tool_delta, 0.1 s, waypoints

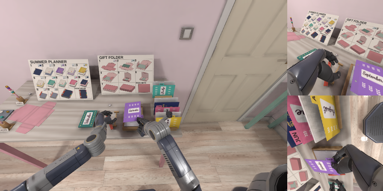R -26 577 383, -63 23 74, 27 96 -8, 0, tips 15 41 123, 23 51 125, 6 51 125, -10 43 56, -22 42 51. L -186 582 405, 43 65 63, 75 13 -65, 29, tips 15 -25 124, 24 -69 125, 6 -69 125, -10 -40 66, -21 -39 59. Base. Camera 665, 0 70 71, 100 0 0

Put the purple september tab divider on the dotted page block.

R498508501497500499501t502527486i498487494m498485491r500499500l500500500 L500500500500500500499t500500500i500500500m500500500r500500500l500500499 B500499500
